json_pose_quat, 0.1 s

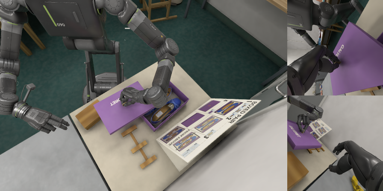R 518 1 204, 21 54 -82, 29 76 58, 46, tips 15 16 124, 24 78 125, 6 78 126, -10 40 66, -21 39 59. L 388 266 151, 30 -49 -82, 81 58 -5, 0, tips 14 -40 124, 23 -53 126, 6 -54 125, -10 -42 56, -22 -41 51. Base. Camera 689 354 902, -42 1 -91, -1 100 1
{"right": {"position": [0.518, 0.001, 0.204], "rotation": [0.056, 0.175, 0.937, 0.297], "gripper": 0.046, "thumb": [0.015, 0.016, 0.124], "index": [0.024, 0.078, 0.125], "middle": [0.006, 0.078, 0.126], "ring": [-0.010, 0.040, 0.066], "little": [-0.021, 0.039, 0.059]}, "left": {"position": [0.388, 0.266, 0.151], "rotation": [0.253, 0.430, 0.852, -0.158], "gripper": 0.000, "thumb": [0.014, -0.040, 0.124], "index": [0.023, -0.053, 0.126], "middle": [0.006, -0.054, 0.125], "ring": [-0.010, -0.042, 0.056], "little": [-0.022, -0.041, 0.051]}, "base": [0.000, 0.000, 0.000]}

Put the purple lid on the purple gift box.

{"right": {"gripper": 0.047, "middle": [0.006, 0.077, 0.125], "little": [-0.022, 0.039, 0.059]}, "left": {"position": [0.379, 0.326, 0.151], "rotation": [0.250, 0.418, 0.859, -0.157], "thumb": [0.018, -0.063, 0.115], "index": [0.020, -0.040, 0.121], "middle": [0.006, -0.045, 0.120], "little": [-0.021, -0.041, 0.052]}}
